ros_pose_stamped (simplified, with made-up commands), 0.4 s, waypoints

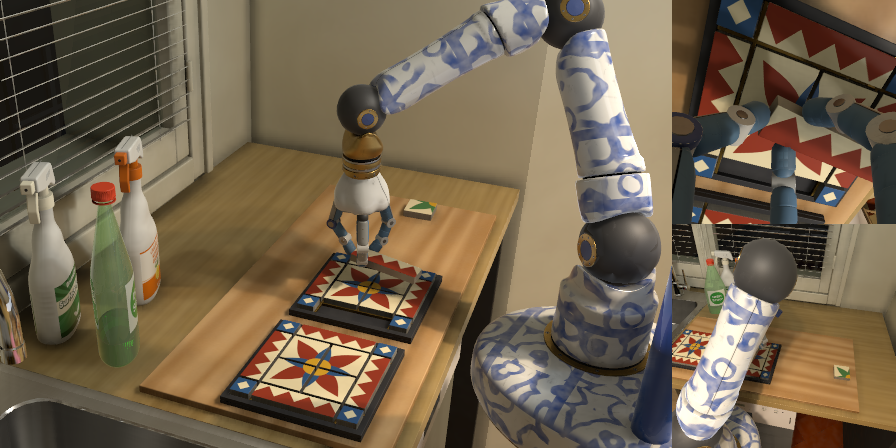R 439 77 84, 1 -10 -99, -100 -8 0, 27, tips 0 -19 145, 20 11 146, -19 11 146. Base. Camera -154 1077 725, 48 -75 -45, -83 -56 4
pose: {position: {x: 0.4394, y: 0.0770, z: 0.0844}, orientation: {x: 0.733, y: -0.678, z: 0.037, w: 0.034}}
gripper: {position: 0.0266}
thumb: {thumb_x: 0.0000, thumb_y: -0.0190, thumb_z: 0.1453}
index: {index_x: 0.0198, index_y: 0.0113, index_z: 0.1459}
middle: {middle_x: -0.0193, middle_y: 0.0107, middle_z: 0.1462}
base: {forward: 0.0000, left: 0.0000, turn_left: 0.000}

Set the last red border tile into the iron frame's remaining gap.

pose: {position: {x: 0.4376, y: 0.1687, z: 0.0684}, orientation: {x: 0.779, y: -0.623, z: 0.055, w: 0.043}}
gripper: {position: 0.0121}
thumb: {thumb_x: 0.0000, thumb_y: -0.0131, thumb_z: 0.1428}
index: {index_x: 0.0079, index_y: 0.0070, index_z: 0.1409}
middle: {middle_x: -0.0073, middle_y: 0.0066, middle_z: 0.1411}
base: {forward: 0.0000, left: 0.0001, turn_left: 0.000}
